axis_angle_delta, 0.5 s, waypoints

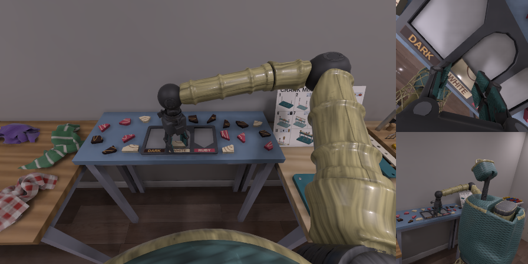R 613 -68 41, 0 0 -100, 30 -95 0, 55. Head -16 44. Camera 130 -24 565, 69 -20 -69, -28 -96 0

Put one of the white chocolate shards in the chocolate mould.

position: -0.1 0.2 -0.3; rotation: -0.16 -0.81 0.56 0.1; gripper: 6.6
